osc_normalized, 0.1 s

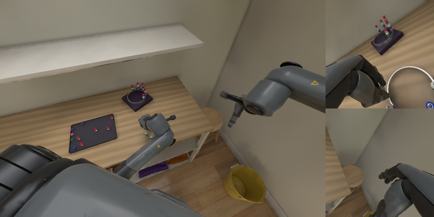R 520 -144 1074, 0 0 -100, 96 -28 0, 96, tips 17 -13 122, 29 106 123, 6 107 125, -18 107 121. L 425 225 884, 0 1 -100, -50 -87 -1, 8, tips 17 -33 124, 24 -57 125, 6 -58 125, -13 -41 60. Camera 121 28 1500, 58 23 -78, 36 -93 0

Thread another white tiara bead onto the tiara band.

[0.000, 0.000, 0.000, 0.000, 0.000, 0.000, -1.00, 0.000, 0.000, 0.000, 0.000, 0.000, 0.000, 0.000, 0.000, 0.000, 0.000, 0.000, 0.000, 0.045, -0.140, 0.006, 0.010, -0.004, -0.012, 1.00, 0.000, 0.000, 0.000, 0.000, 0.000, 0.000, 0.000, 0.000, 0.000, 0.000, 0.000, 0.000]
